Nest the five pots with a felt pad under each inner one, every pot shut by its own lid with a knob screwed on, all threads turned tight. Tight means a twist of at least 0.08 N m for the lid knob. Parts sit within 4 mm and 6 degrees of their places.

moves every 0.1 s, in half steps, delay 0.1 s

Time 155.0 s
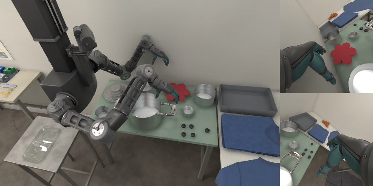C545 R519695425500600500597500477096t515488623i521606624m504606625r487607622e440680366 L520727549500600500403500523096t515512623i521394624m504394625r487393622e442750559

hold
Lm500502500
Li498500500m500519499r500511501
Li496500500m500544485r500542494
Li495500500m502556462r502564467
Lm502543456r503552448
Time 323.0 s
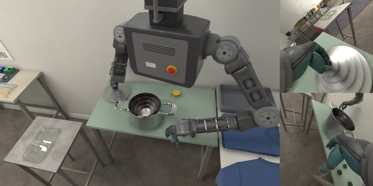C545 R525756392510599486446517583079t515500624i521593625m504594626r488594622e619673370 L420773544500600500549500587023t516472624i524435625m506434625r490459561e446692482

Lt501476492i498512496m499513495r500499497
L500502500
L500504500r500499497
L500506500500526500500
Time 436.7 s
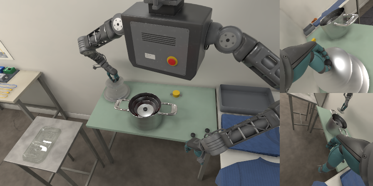C545 R546725352510599486446517583079t515500624i521593625m504594626r488594622e634634362 L419753546500600500410500543023t514473624i524435625m505435625r490457556e406640500

R500498500
hold
hold
hold
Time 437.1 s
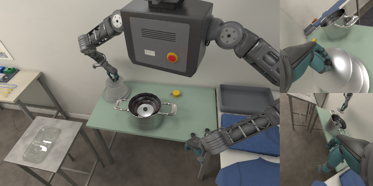C545 R546725352510599486446517583079t515500624i521593625m504594626r488594622e634633362 L419753546500600500410500543023t515473624i524435625m505435625r490457556e407640500

L514488481500506500500
L532478458500512500500
L551466432500520500500
L564458418498524499500
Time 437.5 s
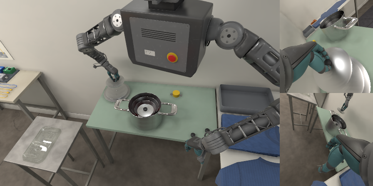C545 R546725352510599486446517583079t515500624i521593625m504594626r488594622e634633362 L423750541500600500412500547023t515473624i524435625m505435625r490457556e402633498

L574452408498528499500
L575454404498530499500e483422522
L577462403499530497500e495440530
L580470402499530497500e506450542
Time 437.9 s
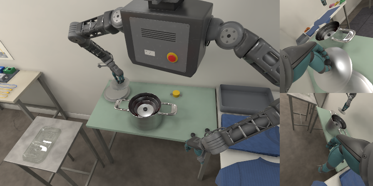C545 R546725352510599486446517583079t515500624i521593625m504594626r488594622e634633362 L438742523499600500423499564023t515473624i524435625m505435625r490457556e398617502

L580478400499530497500e510476535
L580486402499530497500e504504508
L580494400499530497500e499540477
R500500500 L582496402501530498500
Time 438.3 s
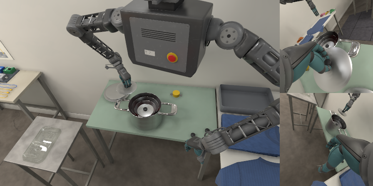C545 R546725352510599486446517583079t515500624i521593625m504594626r488594622e634633362 L454739504500600500438500579023t515473624i524435625m505435625r490457556e399617505

L582496402500532500500
L579496404500532500500
L579500404500530500500
L576508407501528498500
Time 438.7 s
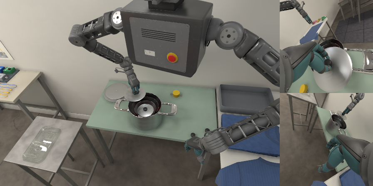C545 R546725352510599486446517583079t515500624i521593625m504594626r488594622e634633362 L470739484500600500457500590023t515473624i524435625m505435625r490457556e400631495

L565532422501526498500
L549554440500520500500
L527564467
L511558487500504500500
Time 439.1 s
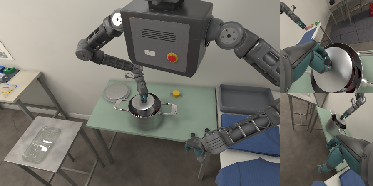C545 R546725352510599486446517583079t515500624i521593625m504594626r488594622e634633362 L483746469500600500472500596023t515473624i524435625m505435625r490457556e408649485

L498536499
L497514501
hold
hold
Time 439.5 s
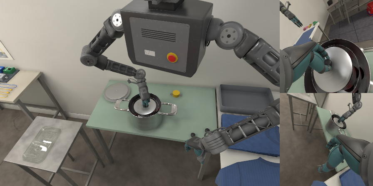C545 R546725352510599486446517583079t515500624i521593625m504594626r488594622e634633362 L483753468500600500473500596023t515473624i524435625m505435625r490457556e410651484

hold
hold
L501510498504500501500
L501520498508500502500
L501526496
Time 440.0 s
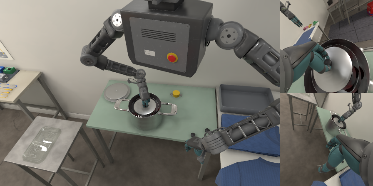C545 R546725352510599486446517583079t515500624i521593625m504594626r488594622e634633362 L483754469499600502472498596023t515473624i524435625m505435625r490457556e410652483

L500524500t502470488i497516495m501514494
L500522500
L500518500
L500510500
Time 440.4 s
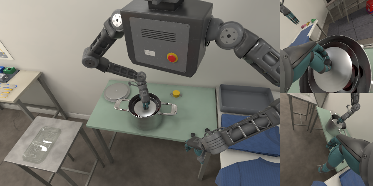C545 R546725352510599486446517583079t515500624i521593625m504594626r488594622e634633362 L483759468499600503473497596023t514473624i523435625m507435625r490457556e412654482

hold
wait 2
Rt500499500i501502500r500499500
Rt500495500i502506500m500504500r500482497
Rt500491500i502509500m501508500r501457482
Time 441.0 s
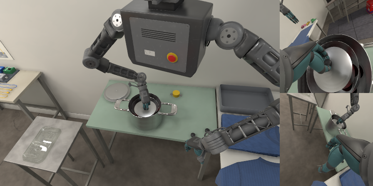C545 R546725352510599486446517583082t515498624i521596626m504595626r488590622e634633362 L483760468499600503472497596023t514473624i523435625m507435625r490457556e413655482

Rt500490499i502510499m502511500r502449457
Rt500493499m502509500r502465452
hold
Rr501498486
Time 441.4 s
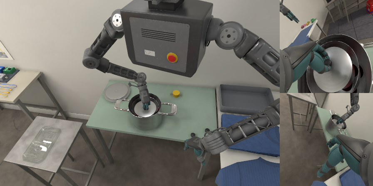C545 R546725352510599486446517583096t515488623i523605625m506606626r490540573e634633362 L483760468499600503472497596023t514473624i523435625m507435625r490457556e413655482

Rr501500494
R501502503500502500500t500505502i500494501m500494500r500501495 L500502500t503477492i498512496m499511496
R508518521502516501500t500516502i500488501m500488500 Lt501492498i499504499m500504499
R515536545502534501500t500512501i500489500 L500500500t500501500i500499500m500499500
